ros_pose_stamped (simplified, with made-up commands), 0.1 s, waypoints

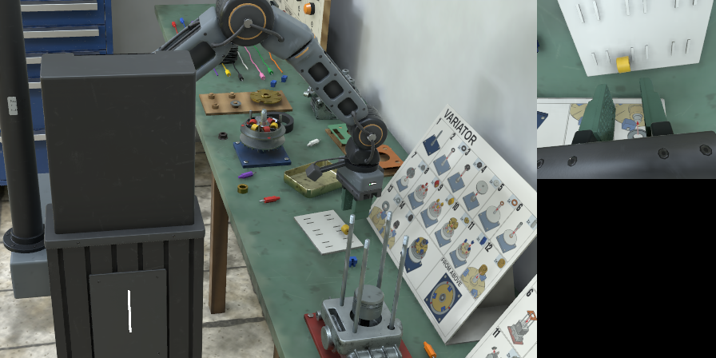R 25 -478 64, 0 1 -100, 98 22 0, 30. Base. Camera -1316 40 946, 84 -21 -50, -21 -98 6
pose: {position: {x: 0.0255, y: -0.4780, z: 0.0640}, orientation: {x: -0.625, y: -0.781, z: -0.004, w: 0.003}}
gripper: {position: 0.0297}
base: {forward: 0.0000, left: 0.0000, turn_left: 0.000}

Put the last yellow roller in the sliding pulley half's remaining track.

pose: {position: {x: 0.0253, y: -0.4779, z: 0.0494}, orientation: {x: -0.626, y: -0.780, z: -0.002, w: 0.004}}
base: {forward: 0.0009, left: 0.0000, turn_left: 0.000}
